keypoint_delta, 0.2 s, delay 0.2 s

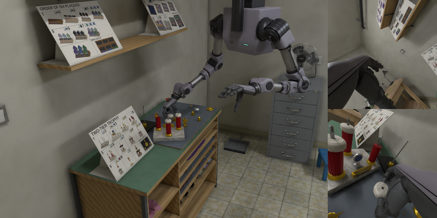R 8 901 2025, 6 99 -13, -93 0 -37, 21, tips 15 22 108, 23 71 109, 5 45 63, -12 42 56, -28 40 51. L 293 548 1371, -62 65 -43, 66 73 17, 96, tips 15 12 123, 26 -105 124, 5 -106 125, -16 -106 122, -40 -102 103. Base. Camera 975, -2 38 92, 100 4 0

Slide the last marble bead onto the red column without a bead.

R466430451484501493512500506t502509497i499490497m500500500r500500500l500500500 L500500500
